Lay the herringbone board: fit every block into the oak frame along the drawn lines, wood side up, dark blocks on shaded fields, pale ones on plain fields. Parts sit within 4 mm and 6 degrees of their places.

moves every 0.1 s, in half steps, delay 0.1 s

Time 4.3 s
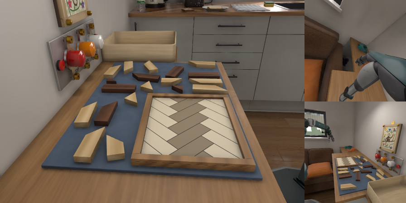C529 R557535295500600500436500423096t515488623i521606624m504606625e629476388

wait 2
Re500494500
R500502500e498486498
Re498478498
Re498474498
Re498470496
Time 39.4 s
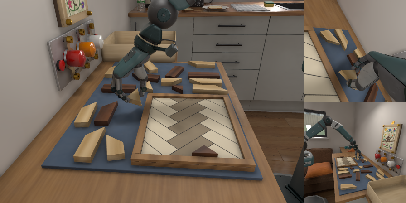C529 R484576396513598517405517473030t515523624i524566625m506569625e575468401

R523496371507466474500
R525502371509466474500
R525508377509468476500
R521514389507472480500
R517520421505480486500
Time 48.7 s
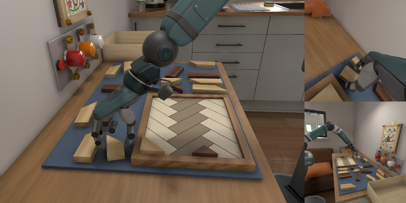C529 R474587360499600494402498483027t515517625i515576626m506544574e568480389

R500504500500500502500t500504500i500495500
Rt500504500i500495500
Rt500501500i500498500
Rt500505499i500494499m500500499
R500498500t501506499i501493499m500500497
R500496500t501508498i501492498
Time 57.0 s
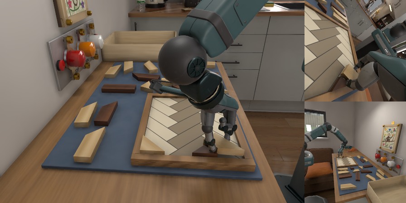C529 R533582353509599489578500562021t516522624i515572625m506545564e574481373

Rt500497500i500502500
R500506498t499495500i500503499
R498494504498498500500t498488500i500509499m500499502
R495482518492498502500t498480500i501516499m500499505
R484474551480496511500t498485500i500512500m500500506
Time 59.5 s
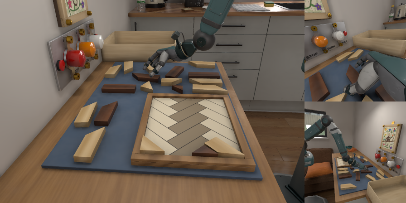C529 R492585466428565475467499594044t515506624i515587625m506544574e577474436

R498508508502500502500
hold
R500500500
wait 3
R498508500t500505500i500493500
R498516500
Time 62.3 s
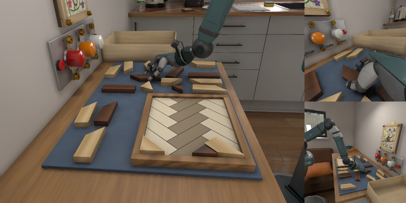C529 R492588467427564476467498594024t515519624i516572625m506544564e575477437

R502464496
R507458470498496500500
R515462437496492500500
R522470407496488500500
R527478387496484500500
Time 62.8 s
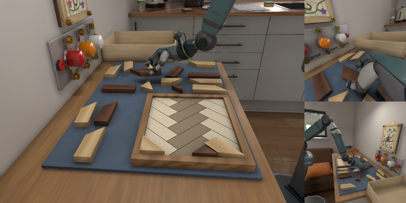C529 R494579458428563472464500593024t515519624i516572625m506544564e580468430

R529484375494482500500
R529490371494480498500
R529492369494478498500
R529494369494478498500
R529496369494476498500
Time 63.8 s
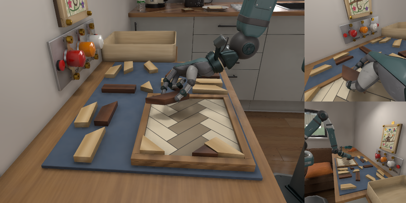C529 R512576388449561440429509570024t515519624i516572625m506544564e585459403

R527508371494474496500
R525514379496474498500
R520518409496480498500
R514520443498488498500t502506499i501494499
R507514472
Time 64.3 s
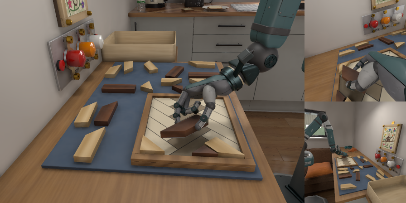C529 R518579362462560430418513555024t515519624i515571625m506545564e584461391

R501506488
hold
hold
Rt500506499
hold
hold
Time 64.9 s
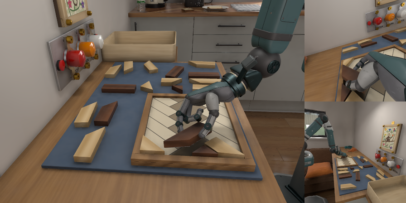C529 R518580361463560429417513554024t516519624i515572625m506545564e584462390

R500500502498504494500
R500502502496506488500
R500504502
R500508502
R500514502
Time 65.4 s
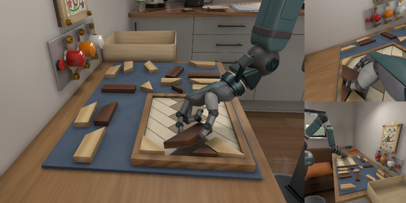C529 R518581361464560429419519556024t516519624i515572625m506545564e584462391

R500520500
R500518500
R500512500
hold
hold
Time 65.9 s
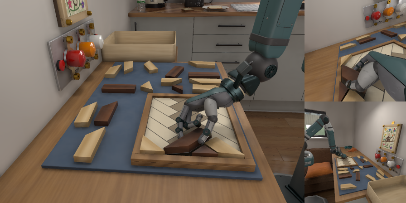C529 R518585361464560429419518556024t516519624i515572625m506545564e581465390

R500500500
hold
Rt500504500i501495500
R500496500t500501500i500498500
Rt500499500i500501500
R500496500t500497500i500503500
R500496500t500495500i500505500
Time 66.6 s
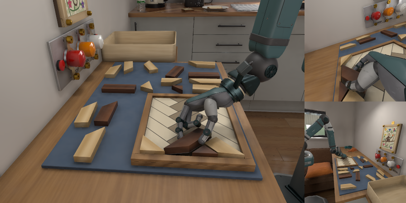C529 R518584361464560429419518556026t515518624i515573625m506545564e581464390

Rt500493500i500509500m500499504
Ri500508500m500499507
Rm500499507
Rm500500505
Rm500500503
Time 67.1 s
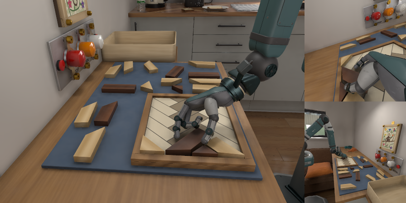C529 R518584361464560429419518556037t515511624i515582625m506543573e582464390

Rm500500502
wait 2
R514502509498504496500
R529502517496506494500
R535502521498506492500
R531502519498504494500
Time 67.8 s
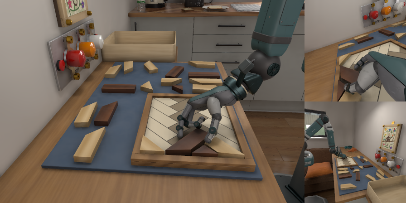C529 R522584364464560429421522558037t515510624i515582625m506543574e583462391

R520500509498502496500
R512500499
R508500490500498500500
R507500486500496500500
R507500486
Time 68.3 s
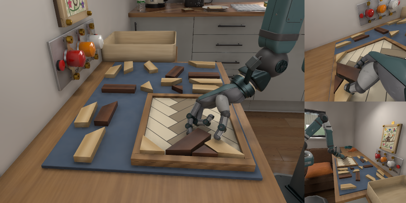C529 R527584364465560428422524558038t515510624i515583625m506543574e584462391

R506500490500496500500
R504500494
hold
R498494500
R496488502
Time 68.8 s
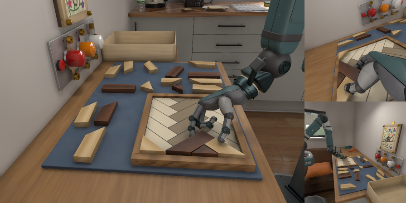C529 R527584362466561428421524557038t515510624i515583625m506543574e585461390

R498478502500500500500
R500474500
R500482500
hold
hold
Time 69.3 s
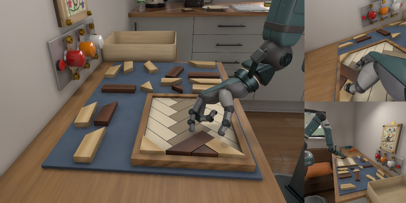C529 R527580363466561428421524557038t515510624i515583625m506543574e589458391

hold
R500498500
hold
hold
hold
R510488496502498494500t500501500
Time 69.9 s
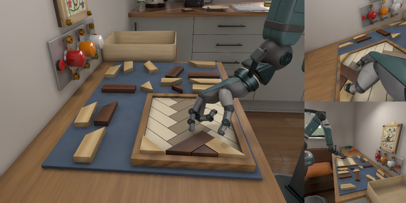C529 R527580363466561428421524557038t515510624i515583625m506543574e589458391

R526478491503496488500
R551478482507492478500
R571486473511488470500
R569504471511486470500
R555522478509488476500
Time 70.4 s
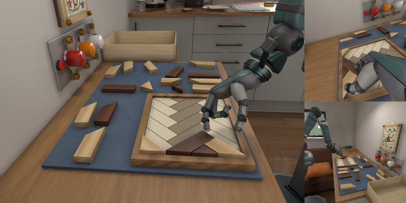C529 R541577358485571431423536553037t515511624i515583625m506543574e603449393

R529534487505494486500
R510534494
R498522494
R492508492500498500500
hold
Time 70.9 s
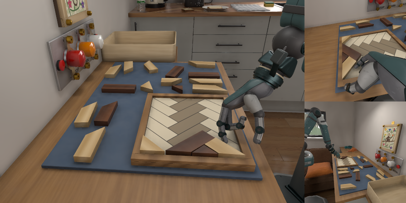C529 R545583356492573432424539552037t515511624i515583625m506543574e599452390

R496500498
hold
R498498500
R500494500
R502488502
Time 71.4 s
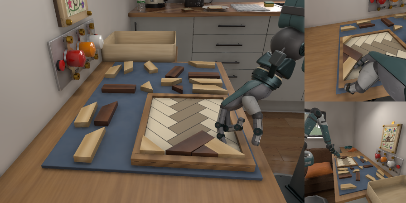C529 R544583355492573432424539552037t515511624i515582625m506543574e599452390

R502480502
R502474500
R502470500
R500472500
R500484500
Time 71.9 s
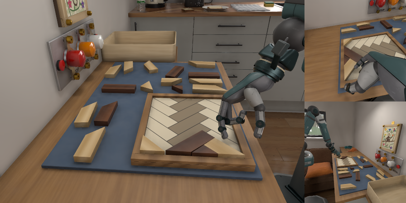C529 R544576355492573432424539552037t515511624i515582625m506543574e606448393

hold
R500500500
hold
R498498500t500501500i500499500
R486490501502498502500t500506500i500495500m500500499
R466482503506496504500t500501500i500499500m500500501
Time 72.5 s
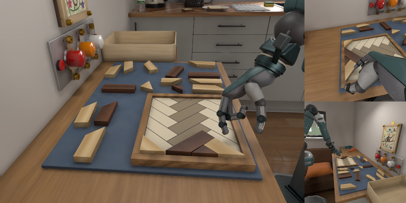C529 R543575355492573433423538551035t515513624i515581625m506543574e607447393

R430482507510492506500
R398488508516486509500m500500501
R378496511520482511500
R372502513521480513500
R369504515523478513500
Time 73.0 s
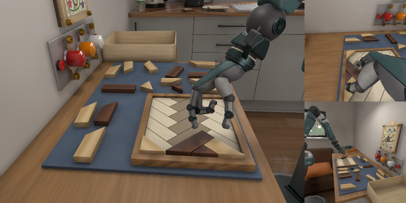C529 R520572357494581442415527546035t515512624i515581625m506543575e596453393

R369508515522478511500
R370512513522478511500
R370514513523476513500
R371516515523476513500
R373520515522476511500
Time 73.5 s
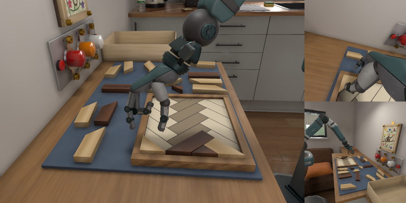C529 R483576361496592461404508528035t515512624i515581625m506543575e577468392

R376526513522476511500
R388530511520476509500
R420530507514484507500
R454528506508490506500
R480516505
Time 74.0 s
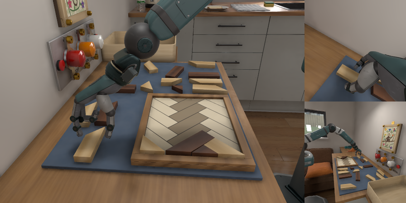C529 R459583364496597475401500513035t515512624i515581625m506543575e563488392

R494506502
hold
hold
hold
R500508500t500506500i500495500
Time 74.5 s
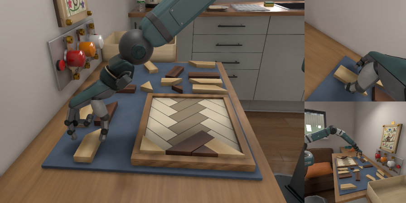C529 R457584364495597476401498512035t515513624i515581625m506543575e563489392

R500516500500500502500
R500518500i500495500
R500516500t500504500i500495500
R500510500i500495500
Rt500503500i500495500
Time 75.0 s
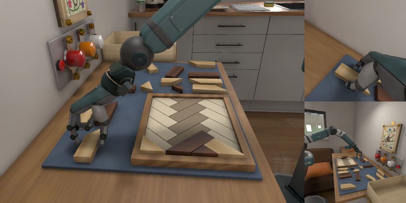C529 R457588364495597475401498512023t516519624i515573625m506543575e562491392

Rt500503500i500495500
Rt499500500i500499500
Rt500504499i500496499m500500499
R500498500502498500500t500506499i500494499m500500497
R500498498510488500500
R500496496518478499500t501507499i501494499m500500497
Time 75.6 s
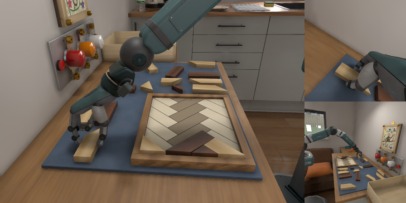C529 R457588364496598480400497505022t515520624i515571625m506543572e562491392

R500498494526468501500t500507499i501493499m500500497
R500498494530460503500m500500497
R500498494534454505500m500500497
R502500494536450508500
R504500492537448512500m500500497
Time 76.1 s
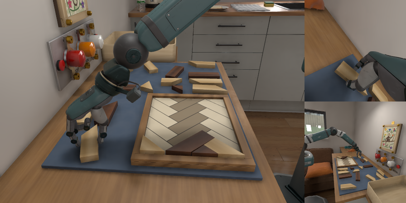C529 R457588364493599509406497465022t515520624i515571625m506543568e561492390

R506502492537450514500
R506502494535452519500
R506504496531458521500m500501498
R504504498527466519500
R504502498521474515500
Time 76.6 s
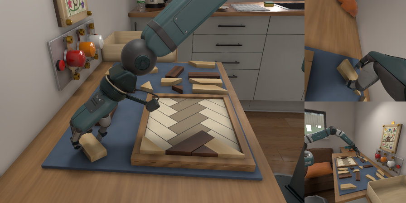C529 R458588363470590530427498432022t515520624i515571625m506544564e563490388

R502498498510486510500
R502490500
R504476500
R514460501
R550444504496504496500
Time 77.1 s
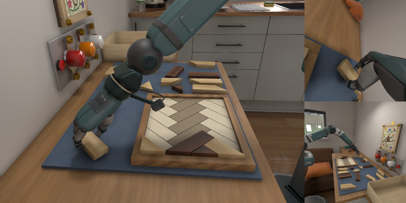C529 R460582363466589531430498429022t515520624i515571625m506544564e565485388

R586438504492508494500
R606448506490508492500
R610468507492508490500
R616492509492508490500
R618512507490508490500
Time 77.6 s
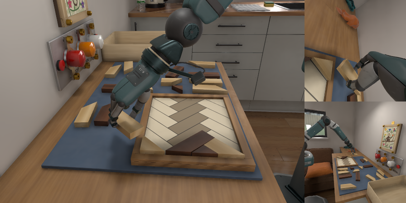C529 R489573365474593525425496435022t515520624i515571625m506544564e582464391

R590526506492508492500
R552530504496504494500
R522522501
hold
hold
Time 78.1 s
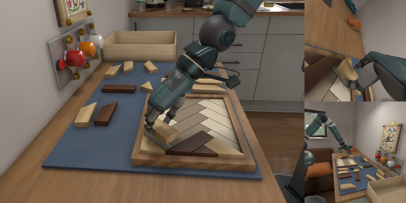C529 R500578365477595523423497437022t515520624i515571625m506544564e586460391

hold
hold
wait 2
R500502500498500504500
R500502498496500508500
R500506500
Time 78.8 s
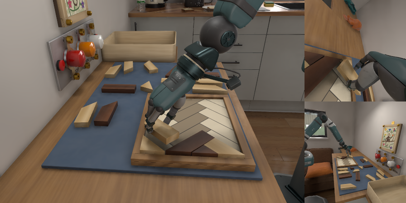C529 R499579365474594522423493437022t515520624i515571625m506544564e585461391

R500510500
R500514500500500502500
R500518500
R500516500
R500512498
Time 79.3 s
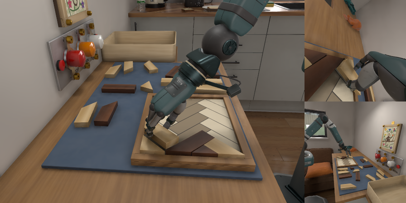C529 R499583365473594522423493437022t515520624i515571625m506544564e583463390

R500506496
R500502494500500500500
R500502494
R500502494498500498500
hold
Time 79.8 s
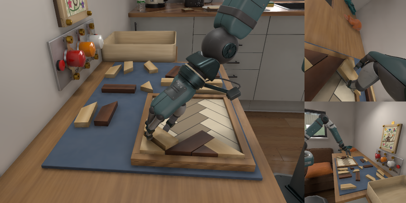C529 R499583364473594521423492437022t515520624i515570625m506544564e583463389

hold
R500502500500500500500
hold
Rt501505499i501495499
Rt500502500i500498500
R500500500t500499500i500501500
Rt500497500i500504500
Rt500495500i500505500
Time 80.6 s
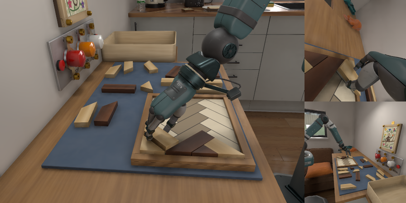C529 R499583363473594521423492437025t515518624i515572625m506544564e583463389

Rt500492500i500511500m500499504
Rt500495500i500508500m500499507
Rt500498500m500499507
Ri500501500m500500506
hold
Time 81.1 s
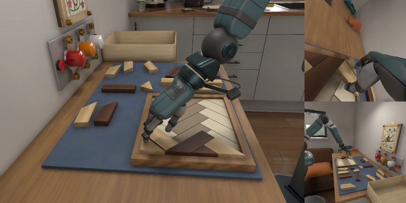C529 R499583363473594521423492437035t515512624i515581625m506543573e583463389

hold
hold
R496500506494506506500
R491502512487510515500
R489506518485512519500
R489508516485512519500
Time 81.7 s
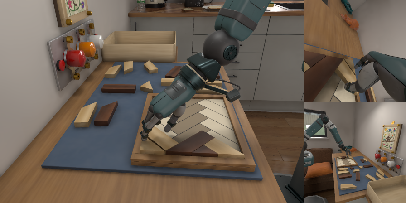C529 R497583365466593516420481443035t515513624i515581625m506543574e581464390

R490506508491508512500
R490502498496502504500
R492500494
R496500494
hold
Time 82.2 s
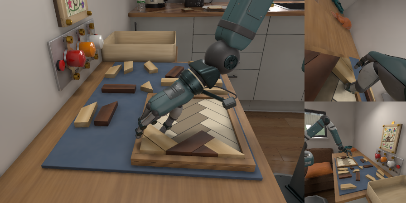C529 R495584366462592512420474446035t515512624i515581625m506543574e579466390

R500498500
R500494502
R502488502
R502478502
R502472500
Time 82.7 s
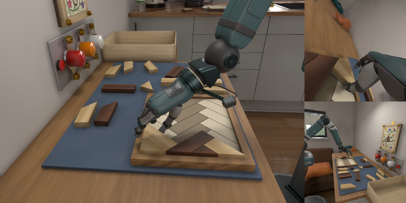C529 R495581366462592512420474446035t515512624i515581625m506543574e581464391

R500480500
hold
hold
hold
R506490510506498496500t500496500i500504500
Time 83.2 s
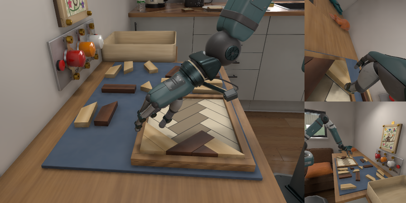C529 R495579366462592512420474446035t515512624i515581625m506543574e583463391

R513480519514494489500
R524478539527488477500t500496500
R534482559537484464500
R539486570540478456500
R543488576538474450500
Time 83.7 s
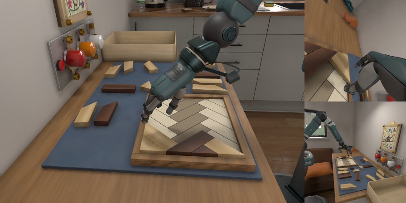C529 R503574378481593533425508434041t515508624i515585625m506543574e589456396

R545492580534472449500
R545494580530470447500
R546498584524470445500
R546500586518470443500
R546500588511468439500
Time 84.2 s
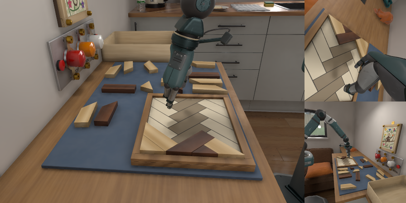C529 R515573398509584553456551426041t515508624i515585625m506543574e587458402

R548500588503468440500
R550502588496470440500
R550504588489472438500
R550510588481476439500
R548516586474478441500
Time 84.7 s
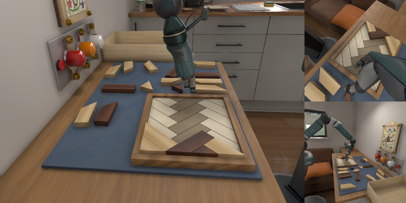C529 R531573424539572557515556419041t515508624i515585625m506543574e575469412

R548522586468482443500
R548530584462486448500
R545536582458492452500
R541538572458496460500
R528536551467498471500
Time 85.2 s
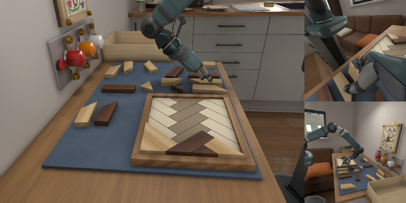C529 R545580447565566537541510410041t515508624i515585625m506543574e564491431

R517532527481500483500
R508520510492500492500
hold
hold
hold
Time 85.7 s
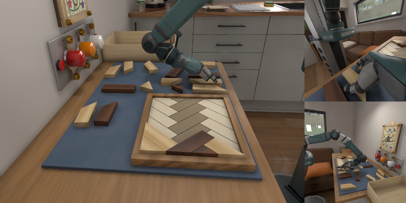C529 R547585450570564531542498409041t515508624i515585625m506543574e562499435

hold
hold
R498508500t500506500i500495500
R496518500
R498520500
R500516500t500504500i500495500
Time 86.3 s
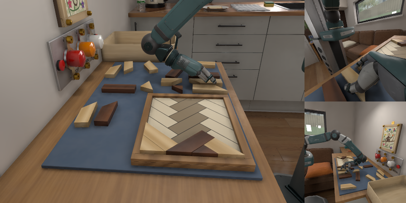C529 R547588450570564531542499409034t515513624i515581625m506543574e561501435

R500510500i500495500
R500504500t500503500i500495500
Rt500503500i500494500
Rt500499500i500499500
Rt501503500i501496500
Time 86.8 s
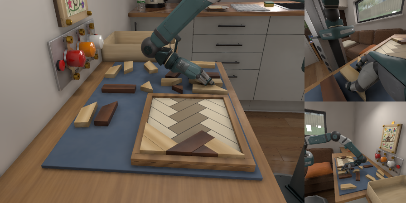C529 R547589450570564531542499409029t515516624i515575626m507543574e561502435

Rt501506499i501494499m500500497
Rt501508499i501492499
Rt500507499m500500497
Rt500506500i500494499m500500497
Ri500494499m500500497
